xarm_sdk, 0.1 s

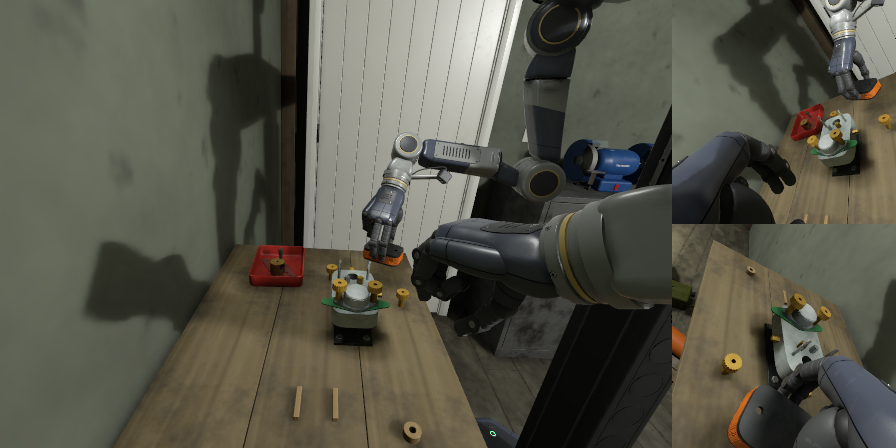R 377 -147 89, 1 0 -100, 51 86 0, 53, tips 15 13 125, 24 80 125, 6 81 125, -10 41 57, -21 41 52. L 396 245 227, 15 -27 -95, -47 82 -31, 32, tips 15 -23 124, 24 -70 126, 7 -70 125, -10 -40 66, -21 -39 60. Base. Camera 534 518 430, -6 -92 -39, -100 4 6
right.set_servo_cartesian([377.0, -146.8, 89.0, 180.0, 0.4, 149.6])
right.set_gripper_position(469)
right.move_thumb(14.9, 12.5, 124.5)
right.move_index(23.9, 80.5, 125.2)
right.move_middle(6.5, 80.6, 125.5)
right.move_ring(-9.7, 41.3, 57.0)
right.move_little(-21.5, 40.9, 51.9)
left.set_servo_cartesian([395.5, 245.2, 227.1, -162.0, 0.0, -150.1])
left.set_gripper_position(280)
left.move_thumb(15.4, -23.4, 124.2)
left.move_index(23.9, -69.8, 125.5)
left.move_middle(6.5, -70.2, 125.2)
left.move_ring(-9.9, -40.4, 66.0)
left.move_little(-21.4, -38.8, 59.6)
base.move(0.0, 0.0, 0.0)

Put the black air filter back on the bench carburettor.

right.set_servo_cartesian([398.9, -118.5, 128.6, 180.2, -0.1, 157.6])
right.set_gripper_position(338)
right.move_thumb(16.0, 25.8, 122.9)
right.move_index(22.8, 74.6, 125.3)
right.move_middle(6.3, 73.2, 124.3)
right.move_ring(-10.6, 42.0, 56.5)
right.move_little(-21.1, 40.8, 52.0)
left.set_gripper_position(283)
left.move_thumb(15.5, -23.1, 124.1)
left.move_index(24.3, -69.9, 125.4)
left.move_middle(6.6, -70.5, 125.1)
left.move_ring(-9.9, -40.6, 65.3)
left.move_little(-20.7, -38.9, 59.1)
base.move(-0.1, -0.2, 0.0)
